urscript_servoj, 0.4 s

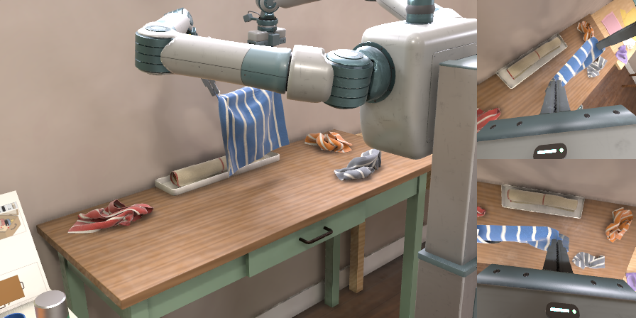R joints 115 18 -112 83 111 -78 59, 684 -76 1214, 8 0 -100, -1 -100 0, 2. L joints 101 41 -94 89 115 -68 16, 686 141 1216, 8 -50 -86, -50 -77 40, 2. Torso joints 839. Base. Camera -718 1181 1622, 73 -59 -34, -64 -77 -4
servoj([2.0040, 0.3148, -1.9566, 1.4415, 1.9442, -1.3583, 1.0329]) # right
rq_move(250) # right
servoj([1.7685, 0.7158, -1.6485, 1.5504, 2.0156, -1.1825, 0.2777]) # left
rq_move(250) # left
set_torso([0.839])
set_base([0.000, 0.000, 0.0000])

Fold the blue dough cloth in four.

servoj([2.0051, 0.3170, -1.9568, 1.4463, 1.9436, -1.3584, 1.0359]) # right
rq_move(251) # right
servoj([1.7686, 0.7173, -1.6489, 1.5560, 2.0134, -1.1816, 0.2807]) # left
rq_move(251) # left
set_base([0.000, 0.000, 0.0003])
